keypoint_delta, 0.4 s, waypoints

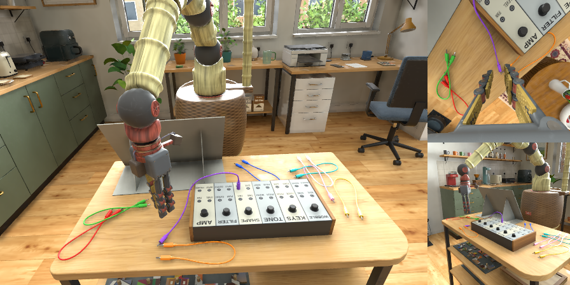R -156 450 491, 3 100 4, 75 1 -67, 26. Base. Camera 576, -2 48 88, 100 4 0

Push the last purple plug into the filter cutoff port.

R486543493500501498489501487 B500500500
